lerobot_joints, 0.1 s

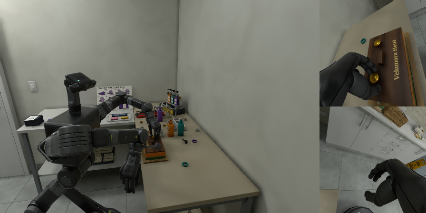R joints 128 34 -125 110 103 -104 164, 409 -251 137, 0 0 -100, -18 -98 0, 32, tips 15 24 124, 24 70 126, 7 70 125, -10 40 66, -21 39 59. L joints 126 82 -125 119 99 -49 -11, 407 301 91, -1 0 -100, -71 70 0, 32, tips 15 -23 124, 24 -70 125, 6 -70 125, -10 -41 66, -22 -40 59. Torso joints 268. Base. Camera 602 -853 719, -12 94 -32, 99 13 0
{"right_j1.pos": 127.8, "right_j2.pos": 33.6, "right_j3.pos": -125.2, "right_j4.pos": 110.0, "right_j5.pos": 102.7, "right_j6.pos": -104.1, "right_j7.pos": 164.0, "right_grip.pos": 33, "right_thumb_x.pos": 15.1, "right_thumb_y.pos": 23.7, "right_thumb_z.pos": 124.1, "right_index_x.pos": 23.6, "right_index_y.pos": 70.2, "right_index_z.pos": 125.7, "right_middle_x.pos": 6.6, "right_middle_y.pos": 70.2, "right_middle_z.pos": 125.4, "right_ring_x.pos": -9.9, "right_ring_y.pos": 40.5, "right_ring_z.pos": 66.1, "right_little_x.pos": -21.4, "right_little_y.pos": 38.9, "right_little_z.pos": 59.4, "left_j1.pos": 125.7, "left_j2.pos": 81.6, "left_j3.pos": -124.8, "left_j4.pos": 119.1, "left_j5.pos": 99.4, "left_j6.pos": -49.1, "left_j7.pos": -11.3, "left_grip.pos": 33, "left_thumb_x.pos": 14.8, "left_thumb_y.pos": -22.9, "left_thumb_z.pos": 124.3, "left_index_x.pos": 24.1, "left_index_y.pos": -69.7, "left_index_z.pos": 125.3, "left_middle_x.pos": 5.7, "left_middle_y.pos": -70.4, "left_middle_z.pos": 125.4, "left_ring_x.pos": -10.0, "left_ring_y.pos": -40.6, "left_ring_z.pos": 65.6, "left_little_x.pos": -21.7, "left_little_y.pos": -39.5, "left_little_z.pos": 59.1, "t1.pos": 268.2, "forward.pos": 0.0, "left.pos": 0.0, "turn_left.pos": 0.0}

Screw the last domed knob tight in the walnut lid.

{"right_j1.pos": 127.8, "right_j2.pos": 33.6, "right_j3.pos": -125.2, "right_j4.pos": 110.0, "right_j5.pos": 102.7, "right_j6.pos": -104.1, "right_j7.pos": 164.0, "right_grip.pos": 33, "right_thumb_x.pos": 15.1, "right_thumb_y.pos": 22.8, "right_thumb_z.pos": 124.8, "right_index_x.pos": 23.6, "right_index_y.pos": 70.1, "right_index_z.pos": 125.6, "right_middle_x.pos": 6.6, "right_middle_y.pos": 69.8, "right_middle_z.pos": 124.7, "right_ring_x.pos": -9.9, "right_ring_y.pos": 40.5, "right_ring_z.pos": 66.2, "right_little_x.pos": -20.9, "right_little_y.pos": 38.9, "right_little_z.pos": 58.9, "left_j1.pos": 125.7, "left_j2.pos": 82.4, "left_j3.pos": -124.6, "left_j4.pos": 126.9, "left_j5.pos": 76.3, "left_j6.pos": -51.6, "left_j7.pos": 26.7, "left_grip.pos": 33, "left_thumb_x.pos": 15.0, "left_thumb_y.pos": -23.0, "left_thumb_z.pos": 124.4, "left_index_x.pos": 24.1, "left_index_y.pos": -69.8, "left_index_z.pos": 125.3, "left_middle_x.pos": 6.3, "left_middle_y.pos": -70.8, "left_middle_z.pos": 124.7, "left_ring_x.pos": -10.0, "left_ring_y.pos": -40.6, "left_ring_z.pos": 65.7, "left_little_x.pos": -20.9, "left_little_y.pos": -39.6, "left_little_z.pos": 59.1, "t1.pos": 268.2, "forward.pos": -0.1, "left.pos": 0.0, "turn_left.pos": 0.0}
